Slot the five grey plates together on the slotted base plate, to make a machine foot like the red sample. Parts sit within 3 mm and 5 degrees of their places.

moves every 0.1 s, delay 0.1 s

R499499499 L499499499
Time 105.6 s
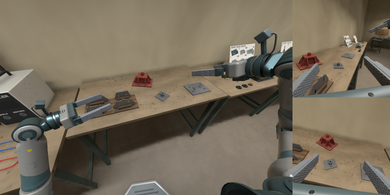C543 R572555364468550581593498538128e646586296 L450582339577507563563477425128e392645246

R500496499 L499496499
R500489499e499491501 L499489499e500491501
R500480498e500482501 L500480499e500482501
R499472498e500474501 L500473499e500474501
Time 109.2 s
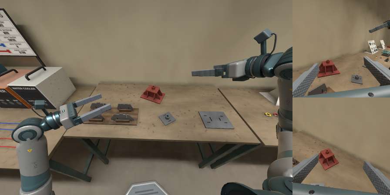C543 R572555364468550581593498538126e646586296 L450582339577507563563477426128e392645246

R458513507499492499500 L457500486500488500500
R444517510499490499489 L443500482500484500500
R436520511499488499500 L434500479500482500500
R433521511499488499488 L431499478500481500500
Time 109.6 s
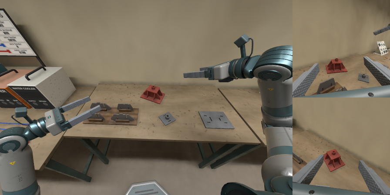C543 R557560367462551577589498546100e640588303 L435582335567508574573477436128e389645236

R433521511499487499500 L430499477501481500500e503500454
R433521511499487499489 L430499477501480500500
R433522511499487499500 L430499477501480500500
R433522511499487499489 L430499476500479500500
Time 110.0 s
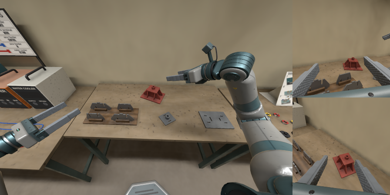C543 R535568371451553570581497559077e625595316 L411582327549507587586478454128e388644219

R433522510499488499500 L429499476500479500500
R434522508500488499492 L430500476500480499500
R434523506500487499500 L433500477500481499500
R434524504499487499493 L439499479500483500500
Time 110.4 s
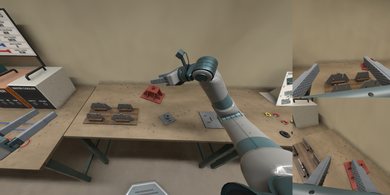C543 R511576375443555561571497570058e609601324 L387582319527507596594477475128e391643208

R435525502499487499500 L452499483500486500500
R435526500499487499494 L465499487501490500500
R435527498499487499500 L480499492501494500500
R436528495499487499497
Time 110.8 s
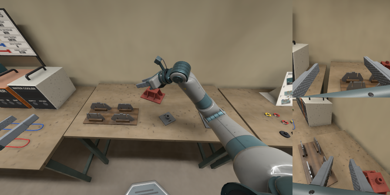C543 R491584376436556552561496579045e593605329 L372582314513507599597477489128e392643202

R437528493499487499500e456514503
R438529491499487499500
R438529489499486499500
R439530487499486499500
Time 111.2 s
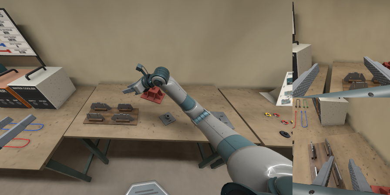C543 R469594375430558540548497588042e578610331 L370582314511507599597477491128e393643202

R440530484499487499500
R440531483499487500497
R441531481499487500497
R441532481498487499500
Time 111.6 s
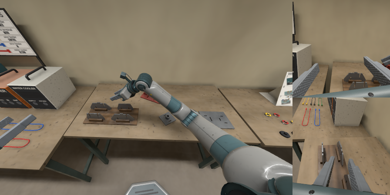C543 R444606369424560526531497595039e564612331 L370582314511507599597477491128e393643202

R442531481498487499500
R442530481499487499500
R445529482499487499500
R450527483499488499500e458499493
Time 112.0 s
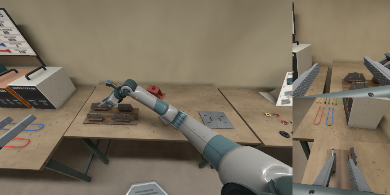C543 R424617363423562513515499599039e550613330 L370582314511507599597477491128e393643202

R462521487499491500500
R473515491499494500500
R486507495
hold
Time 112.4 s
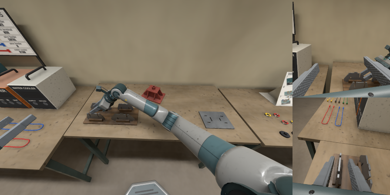C543 R411624359422563504505500600039e538613328 L370582314511507599597477491128e393643202

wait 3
R501499499
R502499499
R502498498 L502498498
hold
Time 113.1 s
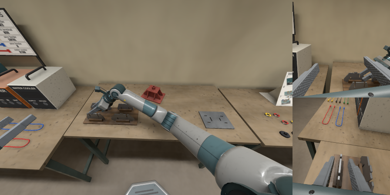C543 R409625358422563503504500600039e536612327 L370582314511507599597477491128e393643202

hold
hold
R497509499500500500497
R492519500500500500492
R488529500
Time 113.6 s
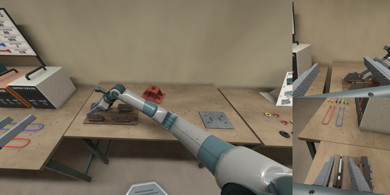C543 R409624358422563503504500600039e536613327 L370582313511507599597477491128e393643202

R486532500500499501497
R487530500
R489525500
R494515500
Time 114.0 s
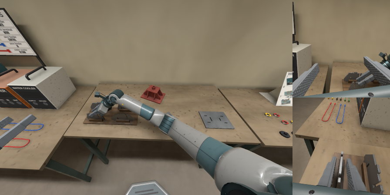C543 R404636358422562502503500600028e533615324 L370582313511507599597477491128e393643202

hold
hold
R501498499501500500472
hold
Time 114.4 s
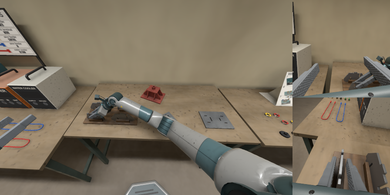C543 R403640359422562502503500600028e531616323 L370582313511507599597477491128e393643202

hold
hold
R501497499
R501489499
R501478499
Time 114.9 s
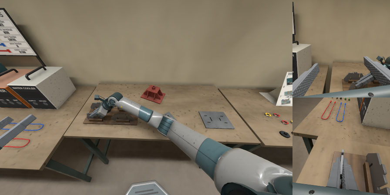C543 R403640359422562502503500600006e531616323 L370582313511507599597477491128e393643202

R501461499 L502498499
R501450499
R501445499e493478513
R501448499
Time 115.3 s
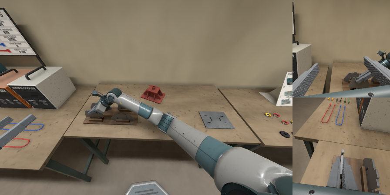C543 R403630359422562503503500600006e531612326 L370582313511507599597477491128e393643202

R501459499
R501470498
R501482499
hold
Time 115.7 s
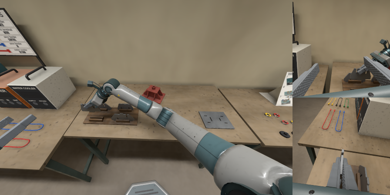C543 R403616359422563503503500600006e529606330 L370582313511507599597477491128e393643202

hold
hold
R512497504500503500500
R524497510500505500500
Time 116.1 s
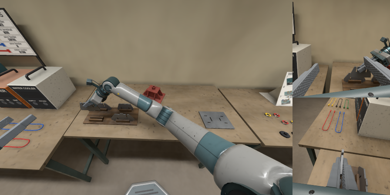C543 R403614359422562502503500600006e529605330 L370582313511507599597477491128e393643202

R542496518500509500500
R554495524500511501500
R562495528500513501500
R564495530500513500500e546511501
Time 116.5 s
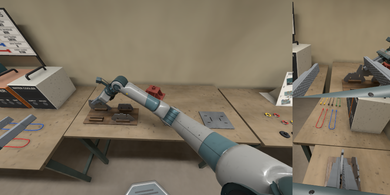C543 R417613365423562511514500599006e539607331 L371582313511507599597477491128e393643202

R565494531500514500500
R565495530500514500500
R565494530500514500500
R566494530500514500500
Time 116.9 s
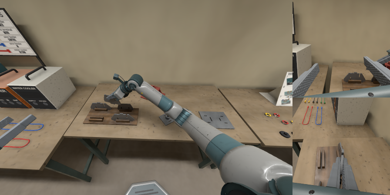C543 R438612376425562524530500595006e555611331 L370582313511507599597477491128e393643202

R567495529500514500500
R567496528500515500500
R568496525500515500500
R569496523500515500500
